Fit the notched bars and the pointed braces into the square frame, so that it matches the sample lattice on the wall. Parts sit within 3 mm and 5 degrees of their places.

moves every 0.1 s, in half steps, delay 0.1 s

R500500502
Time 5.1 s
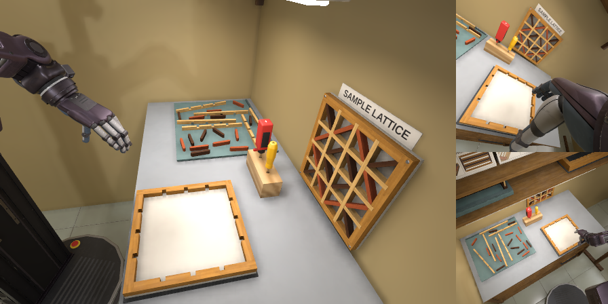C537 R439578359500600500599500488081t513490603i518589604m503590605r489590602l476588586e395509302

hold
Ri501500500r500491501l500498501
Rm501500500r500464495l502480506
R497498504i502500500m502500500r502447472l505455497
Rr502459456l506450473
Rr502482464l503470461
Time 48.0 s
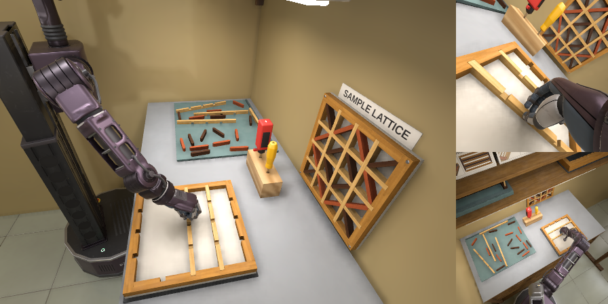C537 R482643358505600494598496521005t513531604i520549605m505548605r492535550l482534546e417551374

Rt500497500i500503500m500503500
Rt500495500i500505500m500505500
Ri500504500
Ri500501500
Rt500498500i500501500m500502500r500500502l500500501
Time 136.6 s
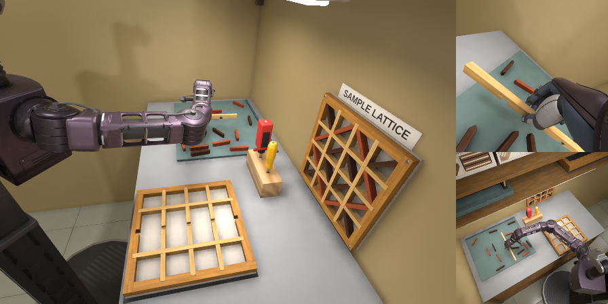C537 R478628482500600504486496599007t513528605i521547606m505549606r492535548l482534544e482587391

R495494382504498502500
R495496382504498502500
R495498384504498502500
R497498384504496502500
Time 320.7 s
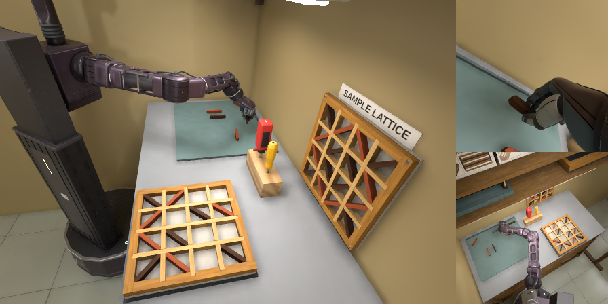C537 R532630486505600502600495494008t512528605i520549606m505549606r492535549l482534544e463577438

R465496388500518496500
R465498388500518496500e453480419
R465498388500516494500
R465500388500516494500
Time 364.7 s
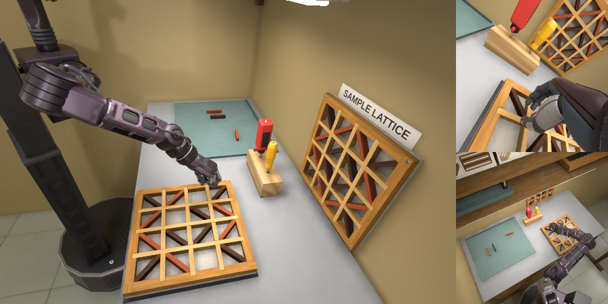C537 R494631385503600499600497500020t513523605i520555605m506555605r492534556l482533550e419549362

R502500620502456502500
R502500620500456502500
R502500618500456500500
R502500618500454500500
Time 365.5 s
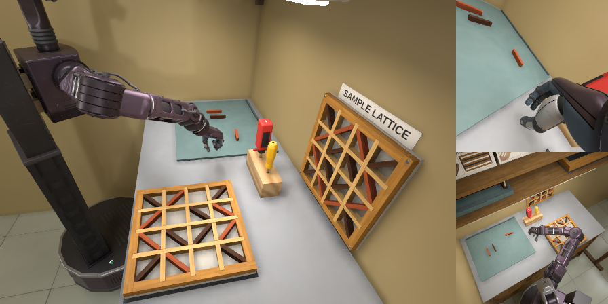C537 R496631431502600501582498558020t513523605i520555605m506555605r492534556l482533550e438557371

R502500618500456502500
R502498620500456500500
R502498616500456500500
R502498618500456500500
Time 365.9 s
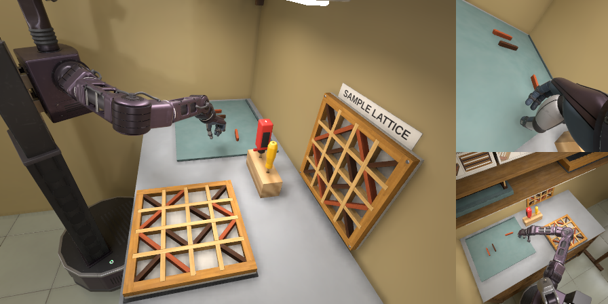C537 R496632454500600500561500579020t513523605i520555605m506555605r492534556l482533550e449573379

R502500618500456500500
R502500618500456500500e544570606
R502500620500454498500
R502500618500454498500
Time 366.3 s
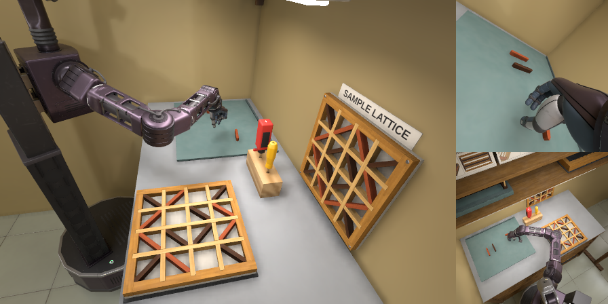C537 R497632477499600500534500594020t513523605i520555605m506555605r492534556l482533550e459591397

R500502616500456498500
R500504614500458500500
R500506610500460498500
R500508594500466498500
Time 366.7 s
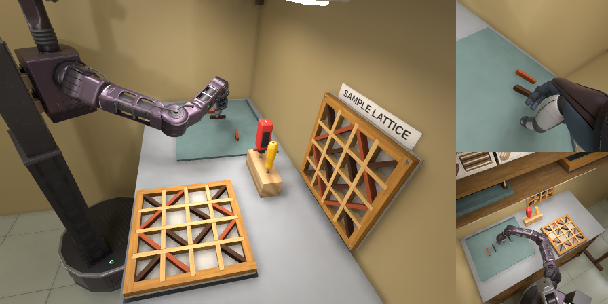C537 R498632501499600500504500600020t513523605i520555605m506555605r492534556l482533550e464598422

R500510576500472498500
R500512552500480498500
R498514530500488498500
R498510512
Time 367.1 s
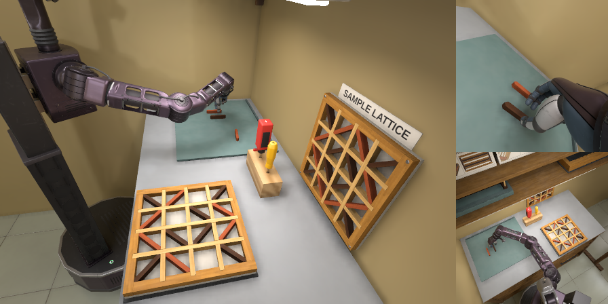C537 R498634515499600500485500599020t513523605i520555605m506555605r492534556l482533550e463597443

hold
hold
hold
hold
hold
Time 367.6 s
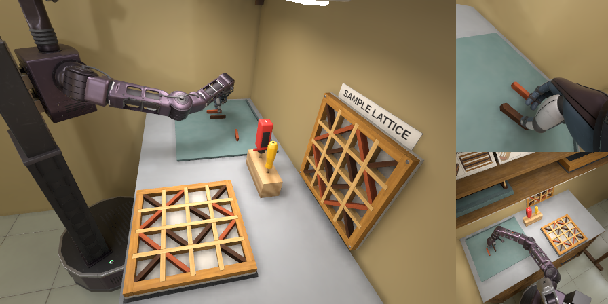C537 R498636518500600500481500598020t513523605i520555605m506555605r492534556l482533550e463597445

hold
R496498498
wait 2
R498498500
hold
R498502500500498500500
R496514500
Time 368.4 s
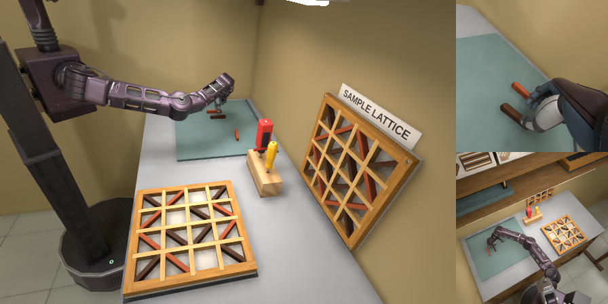C537 R498636518500600500482500598020t513523605i520555605m506555605r492534556l482533550e463597445

R496526500
R496534500
R498534500
R498530498
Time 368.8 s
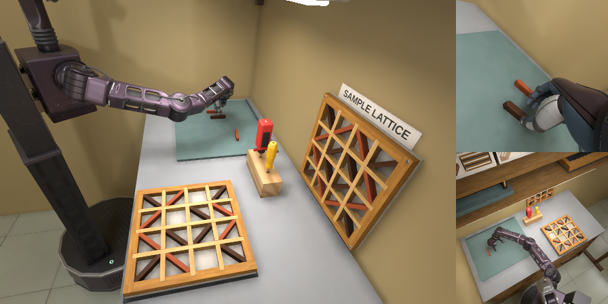C537 R498640518500600500481500598020t513523605i520555605m506555605r492534556l482533550e462599446

R498522498
R496516500
R496510500
hold
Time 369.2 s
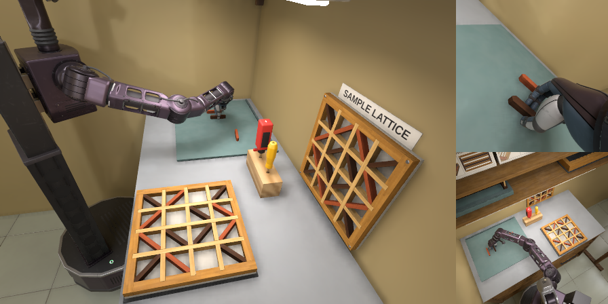C537 R498645518500600500481500598020t513523605i520555605m506555605r492534556l482533550e461601446

R498500500
hold
hold
Rt500505500i500497501m500496500
Rt500506500i500496501m500495500
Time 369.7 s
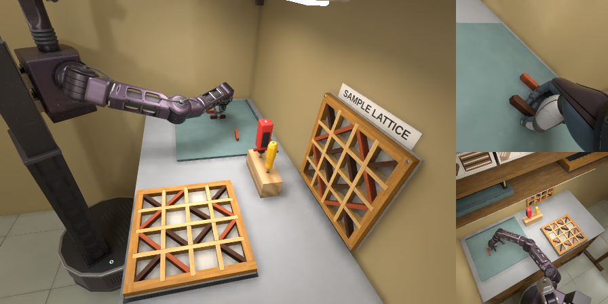C537 R498646518500600500481500598019t513523605i520555605m506555605r492534556l482533550e461602446

Rt500506500i500495500m500494500
Rt500506500i500493500m500494500
Rt500501500i500493500m500499500
Rt500504499i499498499m499498499
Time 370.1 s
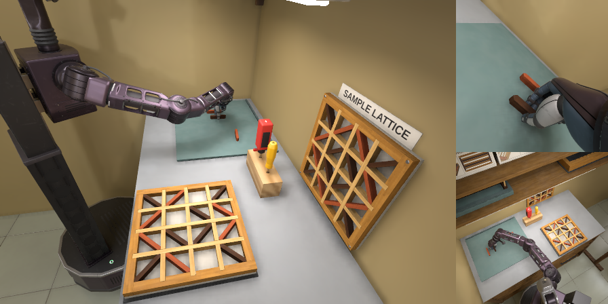C537 R498646518500600500481500598009t513528605i521550606m506550606r492534556l482533550e461602446

Rt501510497i499497498m499496498r500500498l500500499
Rt501511496l501500498
Rt501511497i499495499m500495498r500500497
Ri499494498m500494498l501500498
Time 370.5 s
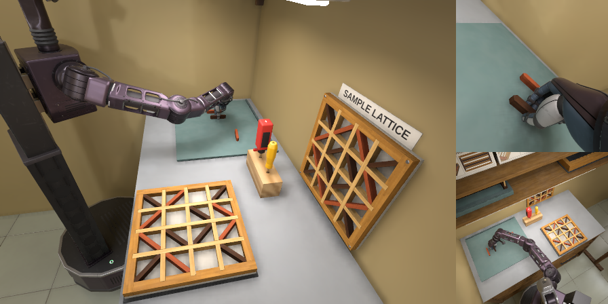C537 R498646518500600500481500598008t513529605i520550606m505550606r492534554l482533549e461602446

Rr500500498l500500498
hold
R498496500r500500498l500500498
R498486500
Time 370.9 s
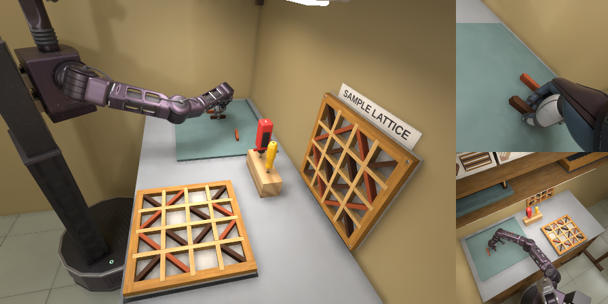C537 R498646518500600500481500598008t512529605i520549606m506549606r492534552l482533547e461602446

R498472500i499496499r500500498l500501498
R496454492502504500500
R494440478502508500500
R490440446502522500500i499495498r499501499l500501499e516488412
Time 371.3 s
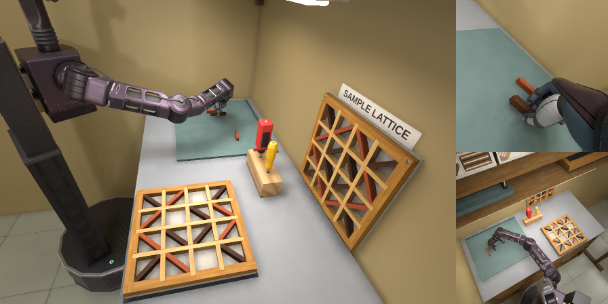C537 R498640517500600500482500598008t513529605i520550606m506549606r492534550l482534545e462600445

R486450416504536502500
R480464390504546502500
R476476382506548502500
R476486382506550502500
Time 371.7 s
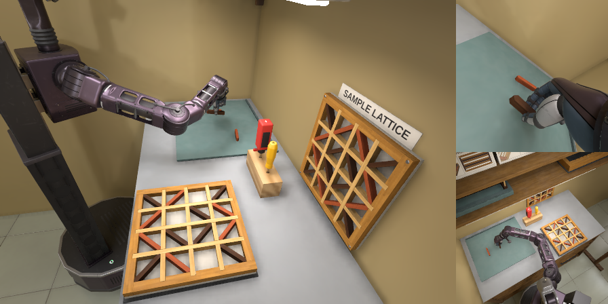C537 R496632503500600502503498600008t512529605i520549606m506549606r491535549l482535544e464598423

R476490380506550502500
R478494380506552502500
R478496380504552500500
R478498382504550500500
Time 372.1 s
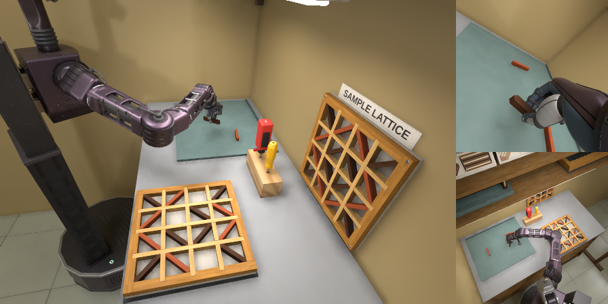C537 R492630477502600507540493591008t512529605i520549606m506549606r491535549l482535544e457590394

R476500384504550500500
R476500384506550500500e436372434
R476500384506550498500e430396444
R476498382506550498500
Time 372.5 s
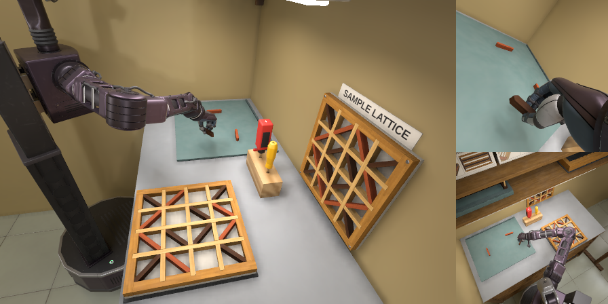C537 R487629454506599509568490572008t512529605i520549606m506549606r491535549l482535544e446566377

R476498382504552498500
R478500384502552498500
R480500386502552498500
R480502386502550496500
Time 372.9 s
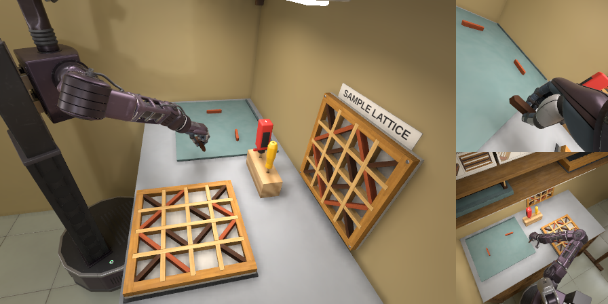C537 R483629430511599509589486544008t512529605i520549606m506549606r491535549l482535544e431554367

R480500386502550496500
R480500384502552496500
R478500384502552496500
R478502384500550496500
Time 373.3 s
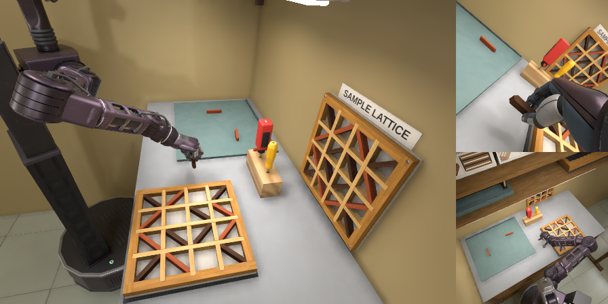C537 R480629410516598507597483515008t512529605i520549606m506549606r491535549l482535544e414552360

R480502384498550494500
R480502386498550494500
R480506386498552496500
R480510390498550496500
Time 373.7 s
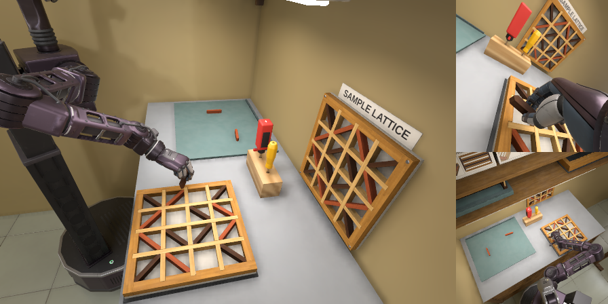C537 R475630383522598501595479477008t512529605i520549606m506549606r491535549l482535544e400553356

R482514396498546496500
R486520412498540496500
R488528434498530496500
R494530462498518498500
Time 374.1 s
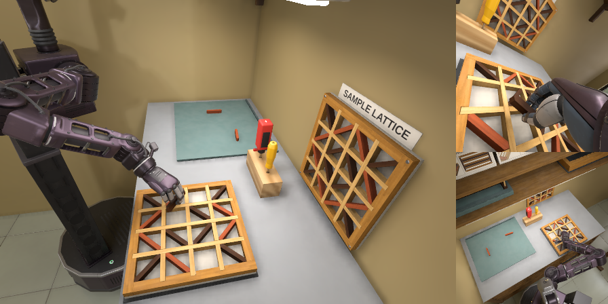C537 R472633363523597494584477450008t512529605i520549606m506549606r491535549l482535544e392557354

R498526486498508500500
R500516502
hold
hold
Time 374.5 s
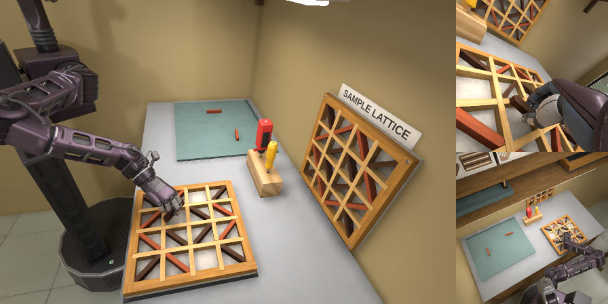C537 R471638360523597492581476446008t512529605i520549606m506549606r491535549l482535544e392562353

hold
hold
hold
R502498504
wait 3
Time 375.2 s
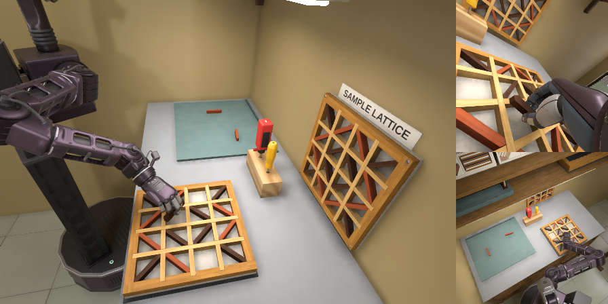C537 R471638360523597491581476446008t512529605i520549606m506549606r491535549l482535544e392562353

R500502504
R502506504
R502510504498502500500
R502510502496502502500
R500512502
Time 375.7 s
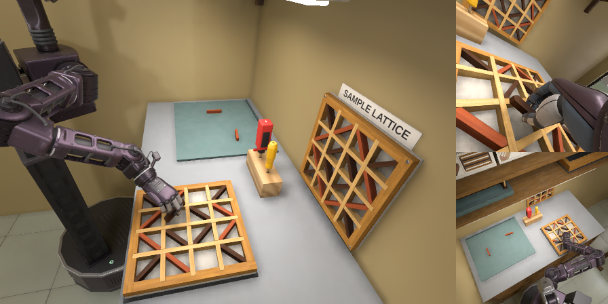C537 R472639360523597491580476446008t512529605i520549606m506549606r491535549l482535544e393563353

R500510502498502502500
R500508504
R500504500
R498502498498500502500
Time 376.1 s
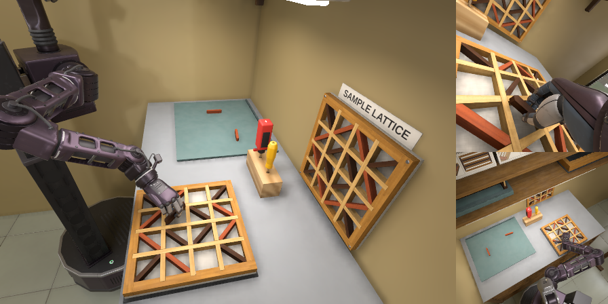C537 R472641360522597489580476445008t512529605i520549606m506549606r491535549l482535544e394564353

R498502498492500504500
R500504502488500508500
R500504504492500510500
R500502504500500510500
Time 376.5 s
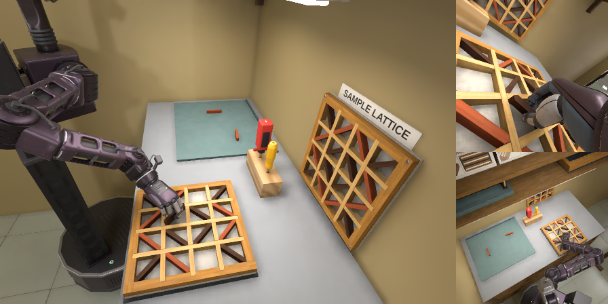C537 R472642359520597485581476446008t513529605i520549606m506549606r491535549l482535544e396564353

R500502502508500514500
R502502500514500520500
R506502500516500524500
R506502500516500524500
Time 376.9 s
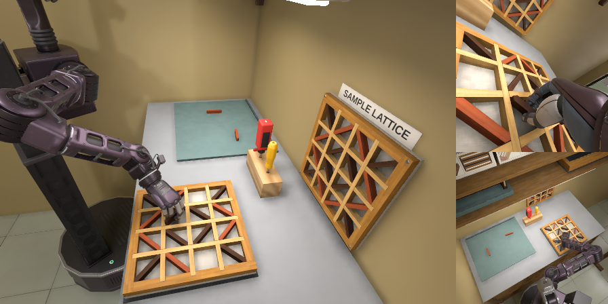C537 R472643359510599489583486446008t513529605i520550606m506550606r491535549l482535544e400559354

R504504502510500516500
R502508502
R502510502
R500512502
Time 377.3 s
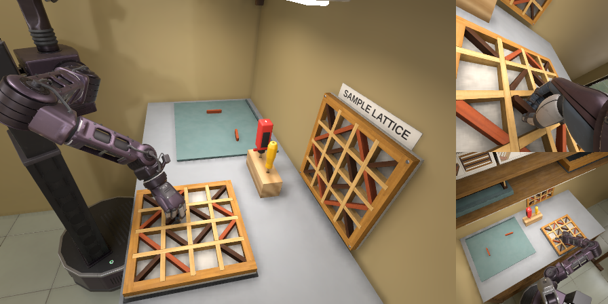C537 R472644359498600497583499445008t513529605i520550606m506550606r491535549l482535544e406555357

R500510504
R500506504500500500500i499496499m499493497r500501499
hold
hold
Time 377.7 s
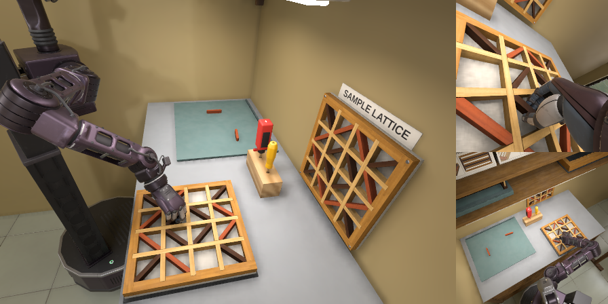C537 R472646359498600497584499445008t512529605i520550606m505549606r491535548l482535544e406556356

Rt501507498i499497499m500495498
Rt500502500i500499500m500499500
Rt500499500i500501500m500501500
Rt500497500i500504500m500504500
Rt500494499i500506499m500505499r500500501
Rt500493499i500506499m500505499r500498502l500498502
R500500502i500502500r500497503l501498503
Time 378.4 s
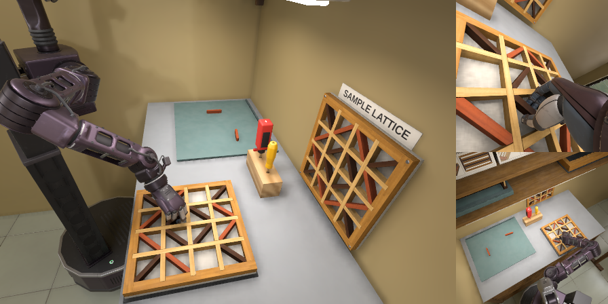C537 R472646359498600497584500445014t512526605i520553606m505553606r491535548l482535544e406556356

Rt500498500m500502500r500499505l500499504
Rt500501500l500500503
Ri500499500l500500502
Rt500502500r500500502
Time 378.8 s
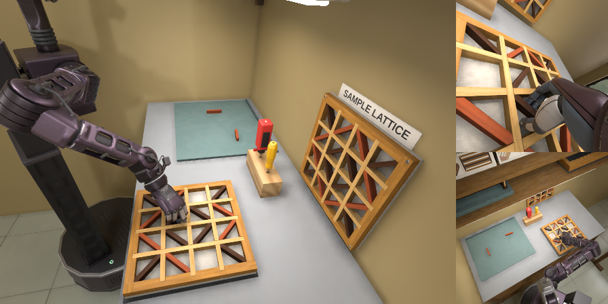C537 R472646359498600497584500445020t512522604i520556606m505554605r491534554l482533548e406556356

R500498502l500500501
R500494502l500500501
R500484502
R500470504500498500500
R502454516500494500500
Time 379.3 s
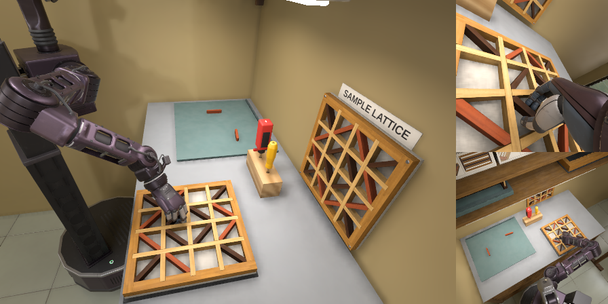C537 R472644359498600497584500445019t512524604i520555605m505556605r492533555l482533549e406555356

R504446536500488500500
R508450568500476500500m500499500
R510462598500462500500
R512474616502456500500
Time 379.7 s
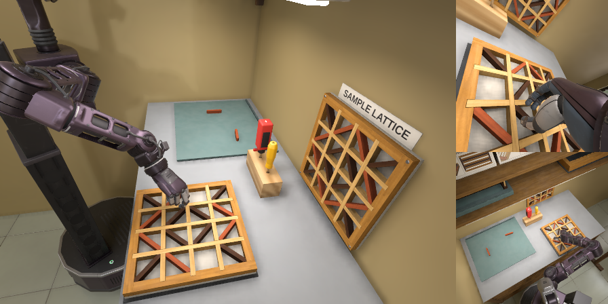C537 R473635368499600496589499455019t512524604i520555605m505555605r492533555l482533550e405549358

R514484620502454500500
R514492618502454500500
R514496620500454500500
R512496620500454500500
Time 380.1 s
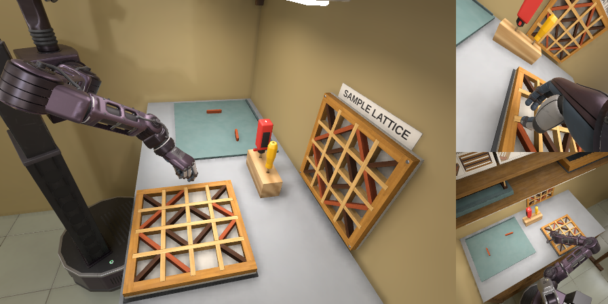C537 R476632391500600497599500485019t512524604i520555605m505555605r492533555l482533550e410547360

R512498622502454500500
R512500620502454500500
R514500618502454500500
R514500620502454500500
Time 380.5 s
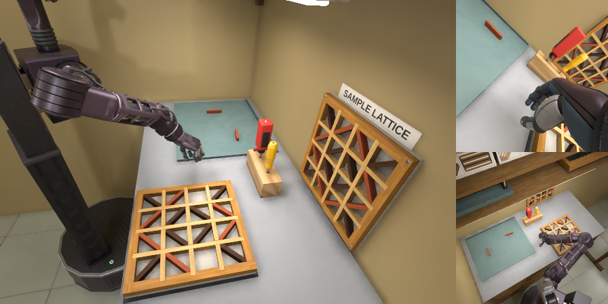C537 R479632414501600497599500516019t512524604i520555605m505555605r492533555l482533550e422551363

R512500620502454500500
R512500620500454500500
R512498618500454500500
R512500618502454500500
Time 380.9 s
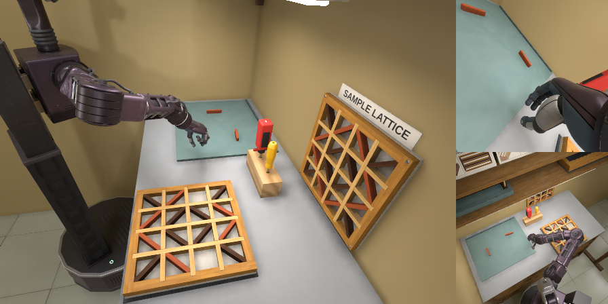C537 R481632438501600497589500546019t512524604i520555605m505555605r492533555l482533550e436559369

R514500620502454500500
R514500620502454500500
R512498618502456500500
R512498618502454500500
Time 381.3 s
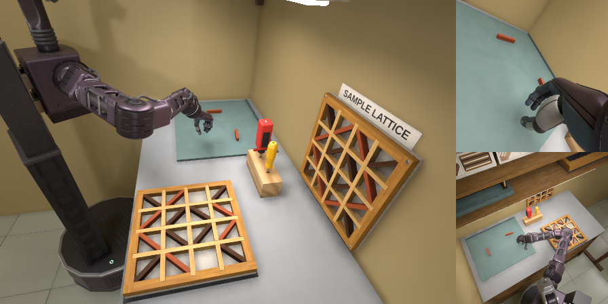C537 R484632461501600499570500572019t512524604i520555605m505555605r492533555l482533550e449574379

R512498620500454500500e550568590
R512500620500454500500
R512500618500454498500
R512500616502454500500
